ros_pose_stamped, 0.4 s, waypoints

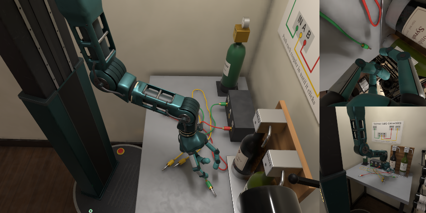R 461 -62 831, 61 -36 -70, 61 -36 71, 39, tips 0 29 107, 24 14 153, -24 14 152. Base. Camera 458 -485 1636, -23 61 -76, 95 33 -3
pose: {position: {x: 0.4605, y: -0.0619, z: 0.8314}, orientation: {x: 0.802, y: 0.458, z: 0.190, w: 0.334}}
gripper: {position: 0.0394}
thumb: {thumb_x: 0.0000, thumb_y: 0.0294, thumb_z: 0.1066}
index: {index_x: 0.0236, index_y: 0.0137, index_z: 0.1525}
middle: {middle_x: -0.0237, middle_y: 0.0137, middle_z: 0.1525}
base: {forward: 0.0000, left: 0.0000, turn_left: 0.000}

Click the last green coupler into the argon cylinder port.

pose: {position: {x: 0.4607, y: -0.0734, z: 0.8162}, orientation: {x: 0.819, y: 0.427, z: 0.175, w: 0.341}}
gripper: {position: 0.0393}
thumb: {thumb_x: 0.0000, thumb_y: 0.0297, thumb_z: 0.1062}
index: {index_x: 0.0237, index_y: 0.0133, index_z: 0.1526}
middle: {middle_x: -0.0229, middle_y: 0.0136, middle_z: 0.1518}
base: {forward: 0.0001, left: 0.0000, turn_left: 0.000}
